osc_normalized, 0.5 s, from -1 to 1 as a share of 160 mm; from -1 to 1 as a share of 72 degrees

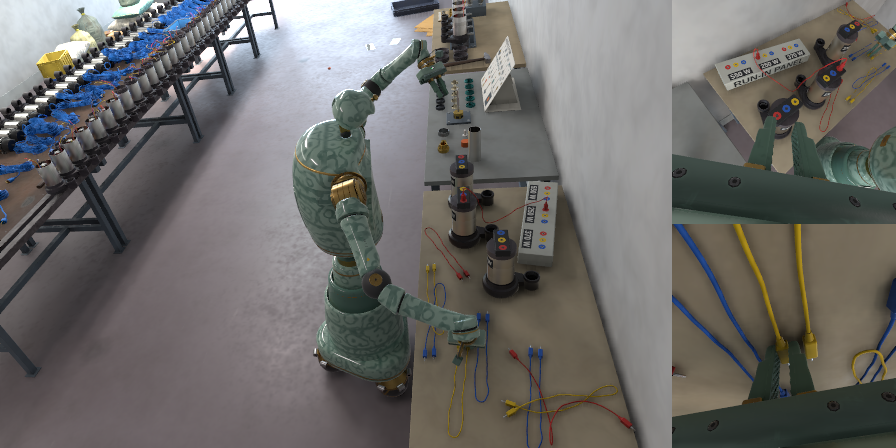R 396 -558 15, 10 40 -91, -97 24 0, 12. L 450 338 478, 37 -59 -72, -84 -54 1, 19. Base. Camera 232 -1660 1428, -13 78 -61, 99 3 -17

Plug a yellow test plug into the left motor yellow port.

[0.011, 0.050, 0.195, -0.014, 0.002, 0.024, 1.00, 0.000, 0.000, 0.000, 0.000, 0.000, 0.000, 0.65, 0.000, 0.000, 0.000]
